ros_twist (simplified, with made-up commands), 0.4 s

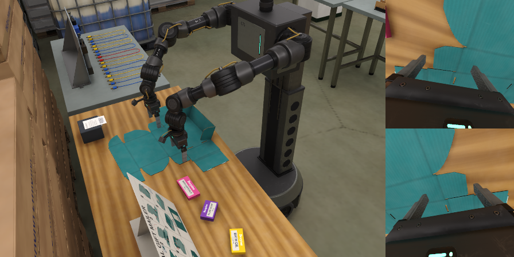R 633 -154 44, 0 7 -100, 0 -100 -7, 110. L 632 142 44, 0 -7 -100, 0 -100 7, 110. Base. Camera 1062 1253 1117, -33 -71 -62, -88 47 -7

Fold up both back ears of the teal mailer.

right_twist: {linear: {x: -0.011, y: 0.009, z: -0.043}, angular: {x: 0.00, y: 0.00, z: 0.07}}
right_gripper: {position: 0.110}
left_twist: {linear: {x: -0.024, y: -0.015, z: -0.045}, angular: {x: 0.00, y: 0.00, z: 0.06}}
left_gripper: {position: 0.110}
cmd_vel: {linear: {x: 0.000, y: 0.000}, angular: {z: 0.000}}
